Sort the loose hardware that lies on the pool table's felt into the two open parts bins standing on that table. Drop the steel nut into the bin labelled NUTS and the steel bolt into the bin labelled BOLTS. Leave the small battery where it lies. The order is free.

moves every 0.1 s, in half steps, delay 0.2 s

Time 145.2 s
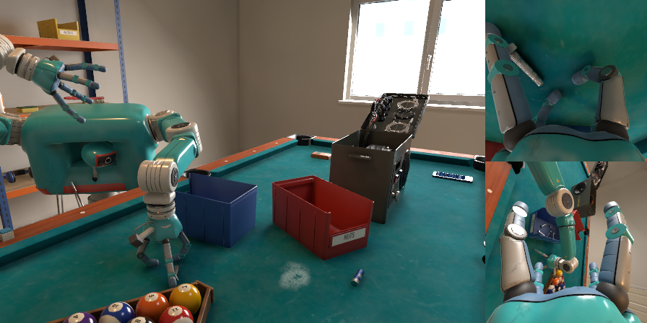C516 R407517462582545535551469420126t500427623i572500623m500572623r428500623e309539461 L458611417500600502408500461028t500521611i596500609m500479611r406500610e458552488

hold
L499498506i499500500
L498498511
L498500516
L499500520i498500502
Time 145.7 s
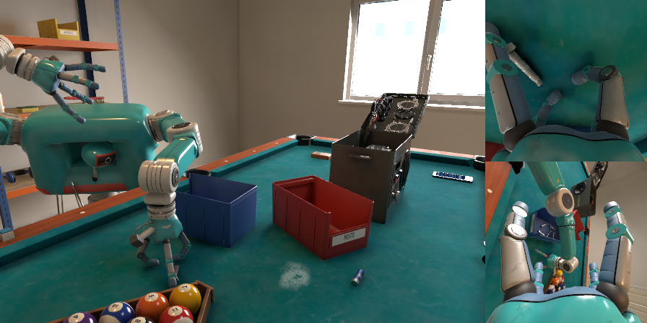C516 R407517462582545535551469420126t500427623i572500623m500572623r428500623e309539461 L458611417499600502408500461028t500521611i597500608m500479611r406500610e460552489

L500500522i497500502
L500500524i498500501
L498500526i499500499
L497498528i500500499
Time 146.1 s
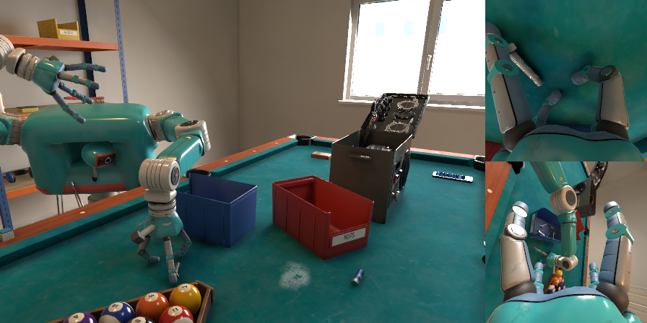C516 R407517462582545535551469420126t500427623i572500623m500572623r428500623e309539461 L458611421499600502408500461028t500521611i596500609m500479611r406500610e467551492

L497496528i502500498
L498496526i505500496
L499498523
L497498521
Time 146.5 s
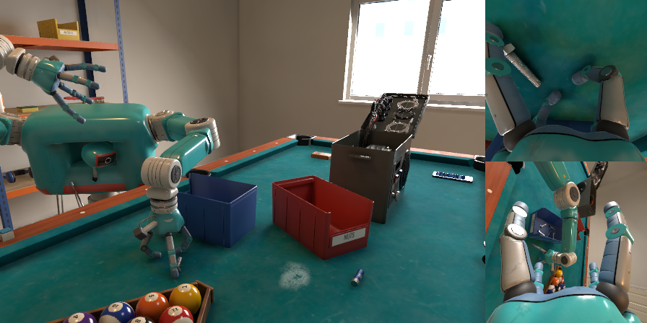C516 R407517462582545535551469420126t500427623i572500623m500572623r428500623e309539461 L457611426499600502408500461028t500521611i595500609m500479611r405500610e473549496

L498496516i499500501
L500496510
hold
hold
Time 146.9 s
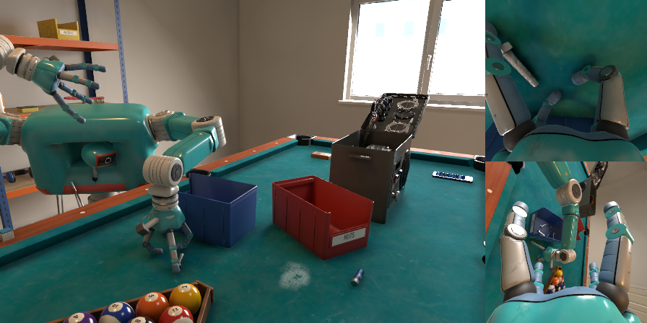C516 R407517462582545535551469420126t500427623i572500623m500572623r428500623e309539461 L457611430499600502408500461028t500521611i598500607m500479611r405500610e476549498

hold
Li499500501
hold
hold
